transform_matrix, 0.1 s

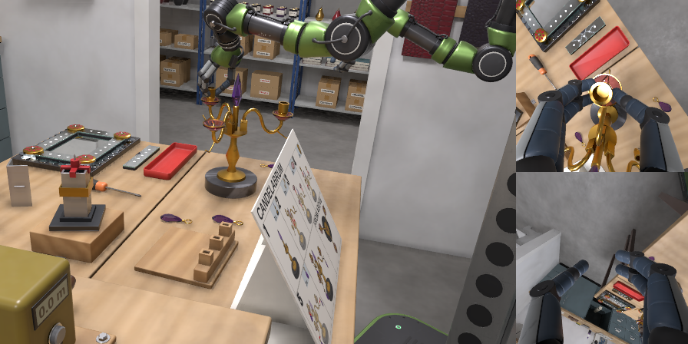R 565 -139 315, 41 2 -91, -80 49 -35, 38, tips 0 -28 146, 12 27 146, -12 27 146. L 687 323 255, 36 12 -93, -20 -96 -20, 20, tips 0 21 145, 12 -17 147, -12 -16 145. Base. Camera -289 1292 602, 58 -72 -39, -75 -65 9
right matrix: -0.445 -0.798 0.406 0.565 -0.869 0.494 0.017 -0.139 -0.214 -0.345 -0.914 0.315; gripper: 0.038; thumb: 0.000 -0.028 0.146; index: 0.012 0.027 0.146; middle: -0.012 0.027 0.146
left matrix: 0.913 -0.198 0.357 0.687 -0.254 -0.960 0.118 0.323 0.320 -0.199 -0.926 0.255; gripper: 0.020; thumb: 0.000 0.021 0.145; index: 0.012 -0.017 0.147; middle: -0.012 -0.016 0.145
base: 0.000 0.000 0.000

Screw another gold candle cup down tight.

right matrix: -0.446 -0.798 0.406 0.565 -0.869 0.494 0.018 -0.138 -0.215 -0.345 -0.914 0.315; thumb: 0.000 -0.027 0.146
left matrix: 0.629 -0.694 0.350 0.686 -0.708 -0.697 -0.109 0.323 0.320 -0.179 -0.930 0.255; gripper: 0.005; thumb: 0.000 0.013 0.142; index: 0.012 -0.008 0.144; middle: -0.012 -0.012 0.144
